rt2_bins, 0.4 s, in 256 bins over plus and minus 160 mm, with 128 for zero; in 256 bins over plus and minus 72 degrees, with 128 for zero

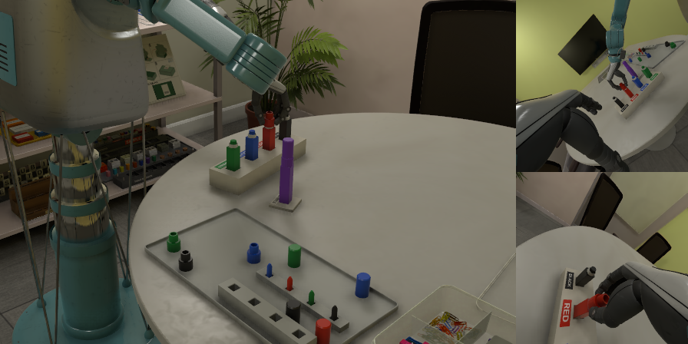R 389 -298 126, 1 0 -100, 91 -42 0, 19, tips 15 29 124, 21 64 125, 3 62 125. L 479 -11 234, 1 -26 -97, -4 97 -26, 96, tips 15 12 123, 21 -106 124, 4 -106 125. Base. Camera -721 -1360 747, 64 63 -45, 71 -70 2

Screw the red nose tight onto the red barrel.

0 128 128 128 128 128 75 243 128 128 128 128 128 128 128 128 128 128 128 128 128 128 128 0 128 128 128 128 128 128 128 128 128 128 128 128
